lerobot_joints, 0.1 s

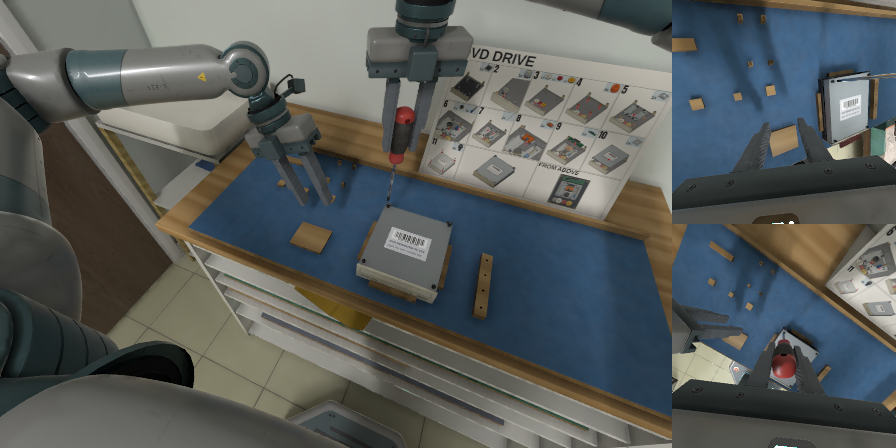R joints 107 3 -87 83 -74 96 -123, 565 99 212, 0 -1 -100, 42 -91 1, 33. L joints 93 63 -92 120 -75 71 53, 505 240 78, -1 -40 -92, -2 -92 40, 50. Torso joints 590. Camera 126 32 510, 59 25 -77, 39 -92 0
{"right_j1.pos": 107.1, "right_j2.pos": 2.7, "right_j3.pos": -87.4, "right_j4.pos": 83.1, "right_j5.pos": -73.6, "right_j6.pos": 95.7, "right_j7.pos": -122.9, "right_grip.pos": 26, "left_j1.pos": 92.9, "left_j2.pos": 63.0, "left_j3.pos": -91.5, "left_j4.pos": 120.2, "left_j5.pos": -74.8, "left_j6.pos": 70.8, "left_j7.pos": 53.5, "left_grip.pos": 39, "t1.pos": 589.8}

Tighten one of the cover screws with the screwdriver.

{"right_j1.pos": 107.1, "right_j2.pos": 3.0, "right_j3.pos": -87.4, "right_j4.pos": 83.4, "right_j5.pos": -73.6, "right_j6.pos": 95.7, "right_j7.pos": -123.0, "right_grip.pos": 18, "left_j1.pos": 92.9, "left_j2.pos": 62.8, "left_j3.pos": -91.5, "left_j4.pos": 120.2, "left_j5.pos": -74.9, "left_j6.pos": 70.8, "left_j7.pos": 53.6, "left_grip.pos": 39, "t1.pos": 589.8}
